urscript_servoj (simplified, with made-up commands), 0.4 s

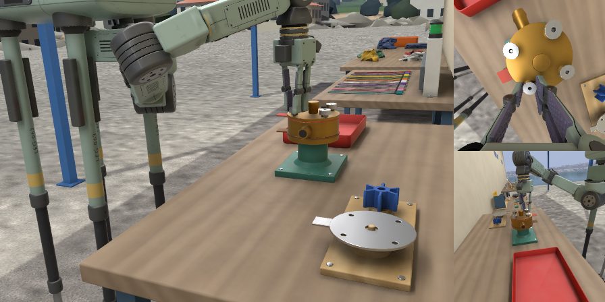R joints 63 108 -65 111 -63 105 -9, 627 -22 166, 0 0 -100, 91 -42 0, 23. Torso joints 580. Base. Camera 901 -967 350, -41 86 -29, 91 42 -5
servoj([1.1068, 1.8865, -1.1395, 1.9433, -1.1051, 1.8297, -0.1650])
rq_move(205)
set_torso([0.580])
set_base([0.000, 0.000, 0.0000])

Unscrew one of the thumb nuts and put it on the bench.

servoj([1.1061, 1.8770, -1.1307, 1.9461, -1.1082, 1.8401, -1.1443])
rq_move(213)
set_torso([0.581])
set_base([0.000, 0.000, 0.0001])
